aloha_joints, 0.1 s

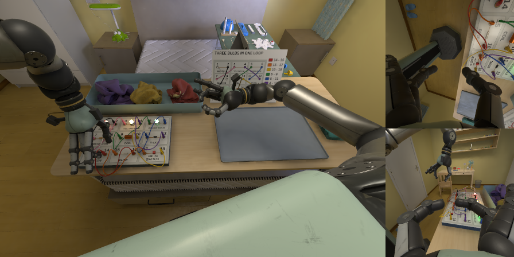R joints 17 66 -24 108 -34 52 140, 476 -173 305, 7 100 0, 100 -7 1, 18, tips 0 -19 129, 23 102 129, 0 17 130, -23 99 132. L joints 124 32 -124 108 -72 41 -39, 437 175 262, -33 -4 -94, 90 -32 -30, 49, tips 0 34 145, 23 -101 131, 0 -33 146, -23 -103 129. Torso joints 769. Base. Head -19 54. Camera 124 -24 685, 55 -19 -81, -32 -95 0
[2.163, 0.553, -2.162, 1.882, -1.254, 0.723, -0.675, 0.39, 0.000, 0.034, 0.145, 0.023, -0.101, 0.131, 0.000, -0.033, 0.146, -0.023, -0.103, 0.129, 0.296, 1.159, -0.425, 1.893, -0.601, 0.905, 2.449, 0.14, 0.000, -0.019, 0.129, 0.023, 0.102, 0.129, 0.000, 0.017, 0.130, -0.023, 0.099, 0.132, 0.769, 0.000, 0.000, 0.000, -0.323, 0.944]

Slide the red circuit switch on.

done
